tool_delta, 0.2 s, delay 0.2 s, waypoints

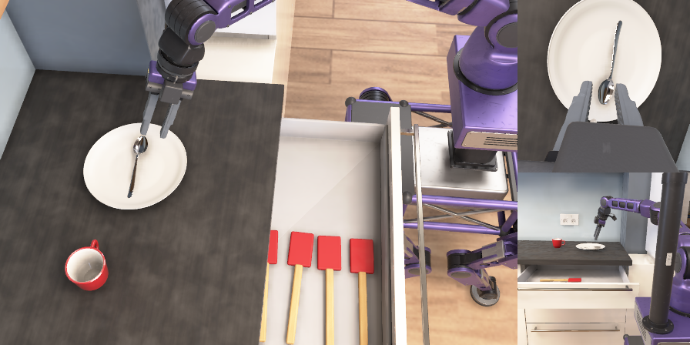R -214 896 659, -38 90 -23, -92 -40 -5, 25. Camera 1120, -2 85 53, 100 2 0

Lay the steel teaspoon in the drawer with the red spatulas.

R502515533499509525500
